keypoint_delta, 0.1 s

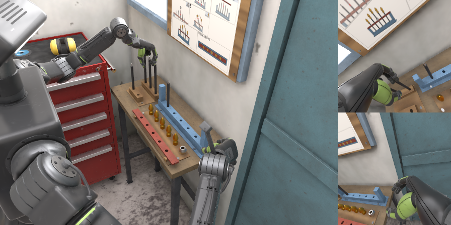R 150 634 639, -30 64 71, 92 -1 40, 46, tips 15 16 124, 24 77 125, 6 77 125, -10 40 66, -21 39 59. L -87 594 1131, 6 100 4, -83 7 -55, 25, tips 15 -27 124, 24 -66 125, 6 -67 125, -10 -40 66, -21 -39 60. Base. Camera 818, 1 61 79, 100 -1 0

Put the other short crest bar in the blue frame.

R500500500496500498504500502t500500500i500500500m500500500r499500500l500500500 L470500528505499497492500499t500500500i500499500m500500500r499500500l500500500 B500500500
